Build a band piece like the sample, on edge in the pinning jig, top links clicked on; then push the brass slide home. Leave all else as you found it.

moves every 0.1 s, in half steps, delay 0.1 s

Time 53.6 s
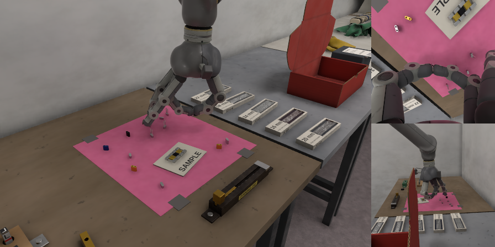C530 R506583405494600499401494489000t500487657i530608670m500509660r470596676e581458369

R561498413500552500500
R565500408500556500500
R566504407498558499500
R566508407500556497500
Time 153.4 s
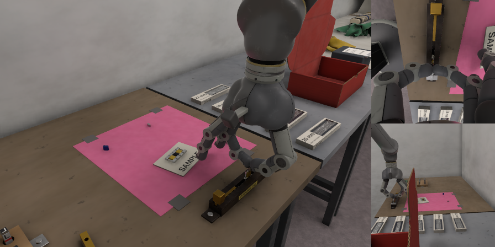C530 R532586358499600500428500570000t500488659i530595676m500508661r470595676e594442340

hold
R500504500
R502510501
R503514500
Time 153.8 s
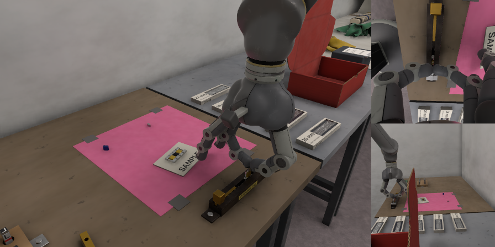C530 R532586358499600500428499570000t500488658i530595676m500509661r470595676e593442340

R503518500
R503520500
R503522500501500498500
R503522500
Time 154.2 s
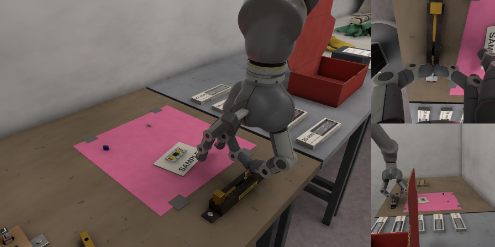C530 R532587358499600500428499570000t500488657i530595676m500509659r470595676e593442341

hold
hold
R501508498t500509496m500485493
R500496500t500502499m500497499
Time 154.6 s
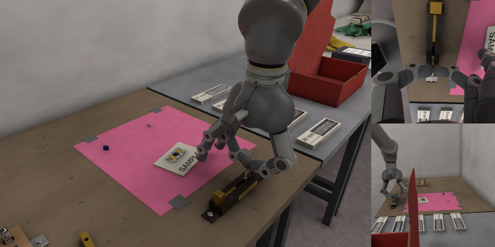C530 R532587358499600501428499570000t500488657i530595676m500510659r470595676e593442340

R500496500t500499500m500501500
Rt500497499m500503499
R500498500t500496500m500504500
Rt500495500i500513493m500506500r500514492
